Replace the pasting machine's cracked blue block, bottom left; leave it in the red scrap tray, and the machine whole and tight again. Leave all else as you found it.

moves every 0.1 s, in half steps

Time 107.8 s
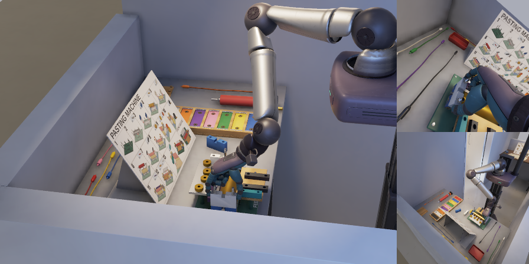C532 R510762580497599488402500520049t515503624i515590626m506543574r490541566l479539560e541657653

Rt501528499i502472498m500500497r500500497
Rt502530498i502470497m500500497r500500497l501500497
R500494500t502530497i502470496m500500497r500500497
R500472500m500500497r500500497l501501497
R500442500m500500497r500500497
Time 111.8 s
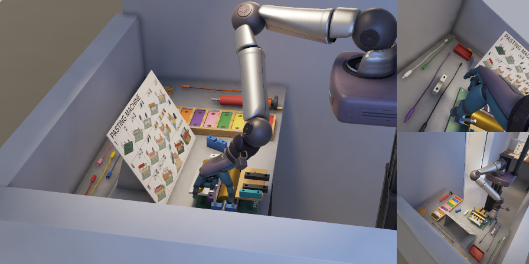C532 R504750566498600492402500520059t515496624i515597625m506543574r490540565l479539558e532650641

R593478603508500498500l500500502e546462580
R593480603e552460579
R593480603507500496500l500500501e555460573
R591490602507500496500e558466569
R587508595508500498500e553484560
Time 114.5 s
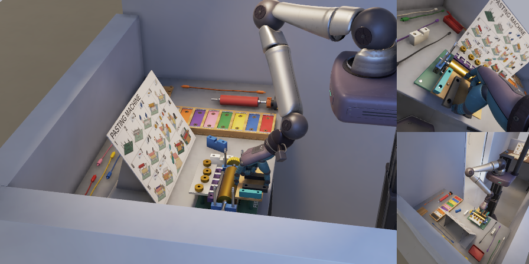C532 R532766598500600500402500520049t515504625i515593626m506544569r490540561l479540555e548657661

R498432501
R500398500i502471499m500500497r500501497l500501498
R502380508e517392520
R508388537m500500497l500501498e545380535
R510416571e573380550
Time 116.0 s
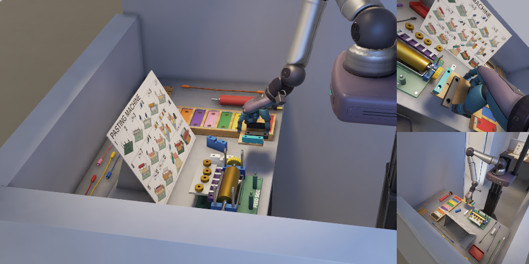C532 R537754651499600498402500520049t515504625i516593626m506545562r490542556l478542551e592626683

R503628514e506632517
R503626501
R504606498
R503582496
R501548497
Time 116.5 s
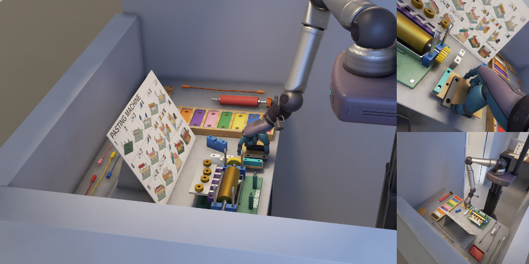C532 R538779653499600498402500520049t515504625i516593626m506545562r490542556l478542551e592651685

hold
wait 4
R501500497
hold
hold
Rt501515500i500485501r500501500
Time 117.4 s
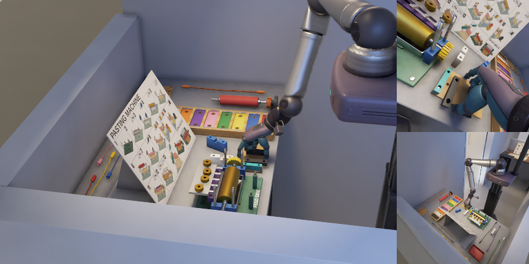C532 R537782653499600498402500520049t515504625i516593626m506545562r490542556l478542551e592653685

R501498497t501500500i500499500r500500499
R501496497t500498500i500502500r500499500
R501492497t500496500i500504500r500499500
R501480497t500492500i500506500m500499503r500499502l500499501e504484503
R502472499m500499506r500499503l501497503e504476503
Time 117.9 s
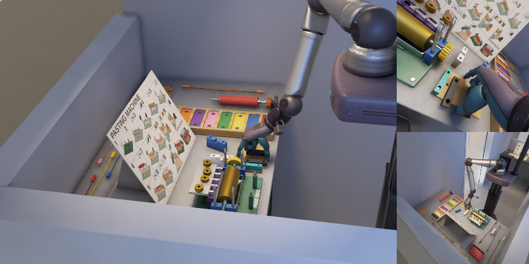C532 R537781653499600498402500520058t515498625i515599626m506544563r490541556l478542551e592652685

R502476499i500501500m500500506r500499507l500499504e504478503
Rm500500506l500499503e501486502
R502494499m500500506l500501504
Rr500500502l501499504
Rr500500502
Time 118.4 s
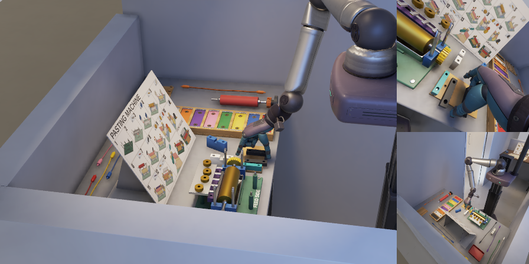C532 R538778653499600498402499520062t515494625i515600626m506543573r490540564l478540557e592649685

Rm500500501r500500502l501499502
R501474497t500511500i500491500
R501430497
R497390490t500509499i500491499e501394497
R493372477502500504500t500509499i500491499
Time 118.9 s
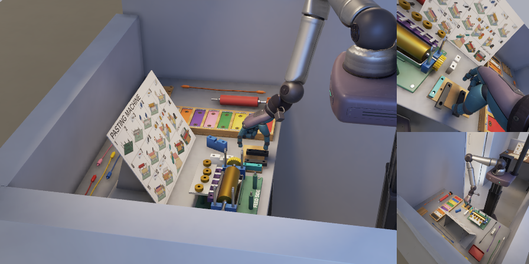C532 R537766652499600498402499520045t515506624i515588626m506543574r490540566l479539559e592641685

R481382449502500508500t500510500i500489500
R467408418504500512500t500505500i500496500
R456432392505500513500t501514499i501488499m500500498r500501498l500500498
R449446380505500513500t500501500i500497500m499500500r500500501l500500501e416512476
R448452376505500513500t500511498i501486498m500500498r500500499l500500499e409524472
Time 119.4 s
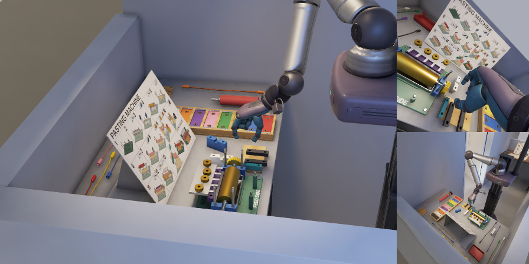C532 R528748634490600501402490520026t516518624i516575625m506543573r490540565l479539559e582629681

R448452374505500513500t499496500i499504500m500500501r500500501l500500501e405530468
R448458374505500513500e400544459
R448466374505500513500e397552452
R457504394504500512500e407576451
R472556429502500508500
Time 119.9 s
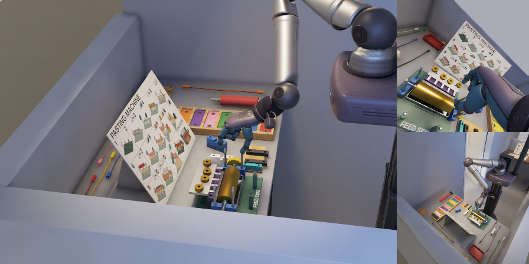C532 R517743609482598504404481519031t515515624i515579625m506543574r490540566l479539559e561639673

R488604463501500506500e459618469
R497628486e482620478
R503626496e493610477
R504608498e497590477
R504578500e501562484
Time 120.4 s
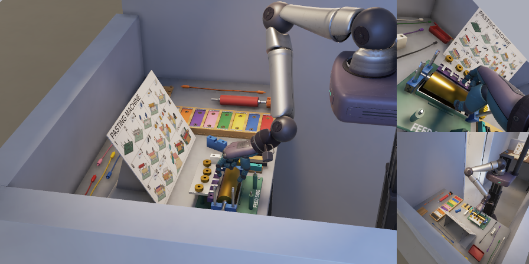C532 R516767606480598504404479519031t515515624i515579625m506543574r490540566l479539559e556662667

R502544499
hold
hold
hold
Rt500506500i500494500
Rt500512500i500488500
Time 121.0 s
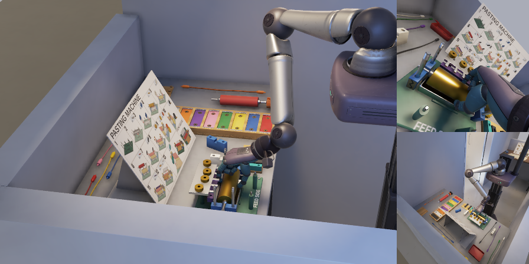C532 R516771606480598504404479519030t515516624i515577625m506543574r490540566l479539559e556666665

Rt500501500i500495500
Rt502518497i502484497m500500499r500500499l500500499
R503500501t504536489i505467489m500500497r500500497l501500497
Rt506549480i507456480
Rt505548480m500500497r500500497l501501497
R504490498t505549479i507454479m500500497r500500497
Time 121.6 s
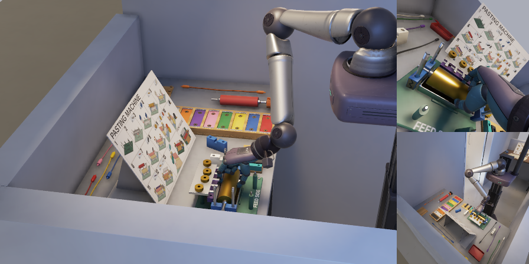C532 R516771606480598504404479519026t515518624i515575625m506543571r490540563l479539557e556666666

R506482499m500500497l500500498
R506468499t505547480m500500497r500500497l500500498
R508454498
R506436499i508452478m500500497r500501497l500501498
R506416499e504438516
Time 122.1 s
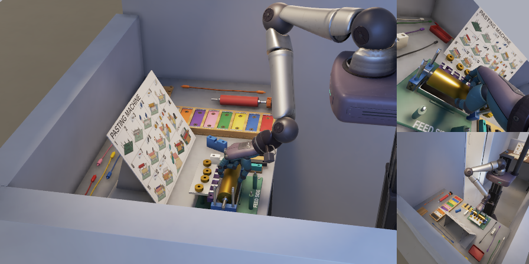C532 R517765606480598504404479519025t514520624i515576625m506544566r490540559l479540553e556661667

R504392500m500500497l500501498e509416522
R503376501m500501498r500501499
R506372515500506500500
R511382535500512500500e539392527
R521422572498522501500m500501499r499501499l500501499e565418539
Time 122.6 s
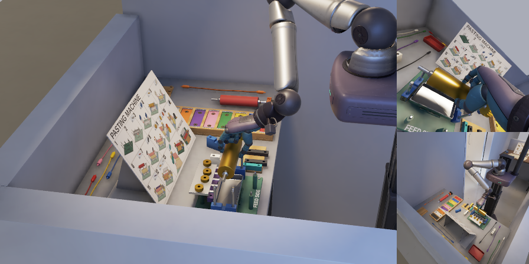C532 R518741608480598505405479522025t514520624i515576625m506544563r490542557l478541551e559642671

R529466604498526501500e587446547
R533502625498530501500e594468548
R532516632498532501500e594476544
R533520634498532501500e590476535
R535520633498532501500e590478530
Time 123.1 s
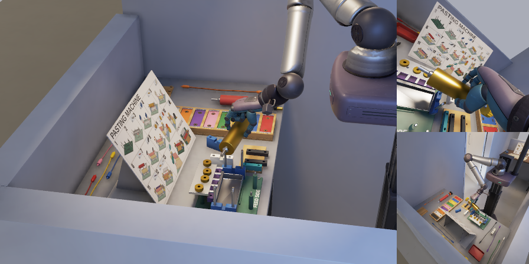C532 R523739630481598507411479540026t514520624i515576625m506545562r490542556l478542550e577634680

R535520633498532501500e587480525
R535518633498532501500e582482519
R535518633500532500500e572486513
R535518633501532502500e566486511
R535518633501530502500e559494506
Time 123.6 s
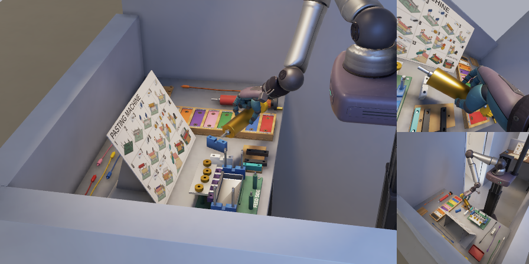C532 R531745661483598511424480561026t514520624i515576625m506545562r490542556l478542550e594630684

R535518633499530503500e556494505
R535518633498532501500e549494504
R534518631498532501500e542500503
R534518631500532500500e535504502
R534518631501532502500
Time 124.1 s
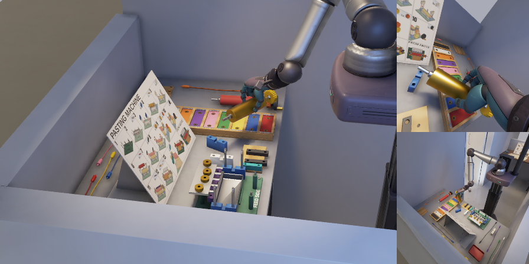C532 R537749687484598513438480576026t514520624i515576625m506545562r490542556l478542550e605630685

R534516631501532502500
R534516631501532502500
R534516631501532502500e508516503
R534516631501530502500e506524504
R534516631501530502500e502526504
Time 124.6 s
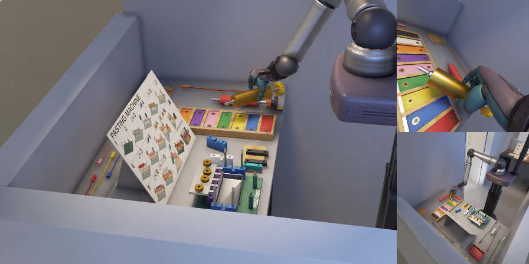C532 R544755718487598517459480589026t514520624i515576625m506545562r490542556l478542550e608633686

R534516631499532503500e490526503
R534516631501532502500e481532503
R531516630501532502500e476532501
R531518630501532502500
R532526623501530502500
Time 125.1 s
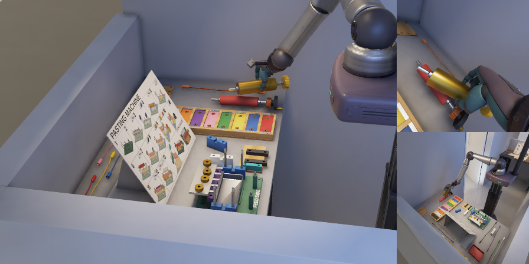C532 R551760747490598518481480596026t514520624i515576625m506545562r490542556l478542550e604640686

R525550597501526502500
R518572565501520502500
R509580531
R505568509
R504540498502502499500
